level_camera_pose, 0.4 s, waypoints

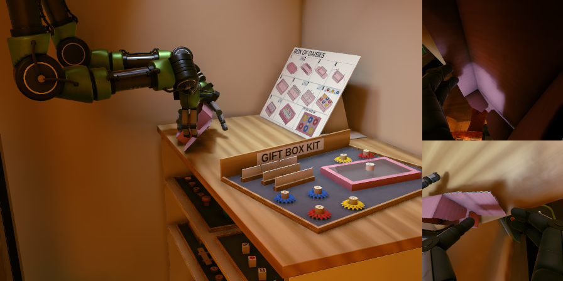R -62 334 1283, 4 94 34, -11 34 -93, 60, tips 0 -39 138, 12 37 138, -12 38 138. L -48 375 1444, -5 96 -27, 99 2 -13, 126, tips 0 83 140, 12 -73 141, -12 -67 143. Base. Camera 413, -1 28 96, 100 3 0
R484583571504594534489534407060t500500500i500500500m500500500 L488594611495596473599502487126t500500500i500500500m500500500 B500500500

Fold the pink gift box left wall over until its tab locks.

R485584571504594534489534407059 L488595611496596473599500486126t500504498i500507505m500501502
